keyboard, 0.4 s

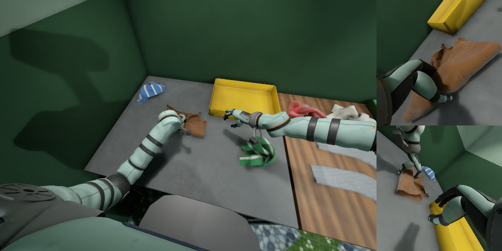R 174 500 375, -25 93 28, -60 -37 70, 31, tips 13 18 104, 18 62 105, 4 61 105. L -46 589 411, 1 100 2, -25 2 -97, 35, tips 13 -7 104, 18 -55 106, 3 -55 106. Base. Head 14 49. Camera 1382, -2 81 58, 100 3 0

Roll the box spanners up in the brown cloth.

L> a1 r6 s1 x15 thumb 0 -11 -3 index -1 6 -3 middle 0 3 -1
